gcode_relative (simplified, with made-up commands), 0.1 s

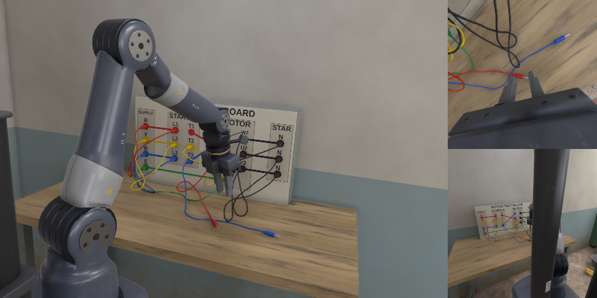R 494 -155 121, 24 -11 -97, -42 -91 0, 28. Base. Camera -459 -458 503, 92 30 -25, 32 -94 5

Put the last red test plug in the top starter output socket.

G91 G1 X0.2 Y0.1 Z-0.9
